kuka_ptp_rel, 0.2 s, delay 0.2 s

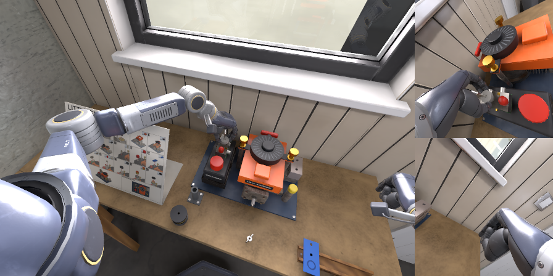R joints 98 67 -106 116 18 -37 52, 483 -365 188, 41 -6 -91, 91 -10 41, 0, tips 21 44 80, 17 48 125, 6 44 74, -10 40 66, -22 38 60. L joints 40 72 -91 77 85 -50 -20, 570 113 134, 0 0 -100, -60 80 0, 24, tips 15 -27 124, 23 -67 125, 7 -65 124, -10 -40 59, -21 -40 53. Torso joints 619. Base. Camera 107 24 688, 61 21 -76, 32 -95 0

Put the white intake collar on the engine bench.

L: PTP_REL {A1 0.16, A2 1.22, A3 1.01, A4 0.90, A5 0.45, A6 -1.34, A7 0.82}
L: GRIP(8.6)
L: SET_ring({ring_x 0.1, ring_y -0.9, ring_z -1.4})
L: SET_little({little_x -0.4, little_y -1.0, little_z -0.7})
